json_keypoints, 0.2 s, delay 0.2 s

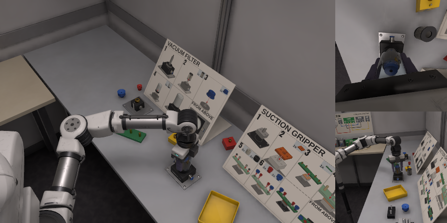R 696 250 79, 0 0 -100, 77 63 0, 54. Camera 447 -354 1010, 20 67 -71, 96 -28 1
{"arm": {"points": [696.1, 249.9, 198.9, 668.0, 226.2, 78.9, 725.0, 272.9, 78.9]}}

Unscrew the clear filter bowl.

{"arm": {"points": [696.9, 250.2, 199.9, 698.7, 217.4, 80.1, 696.1, 281.3, 79.6]}}
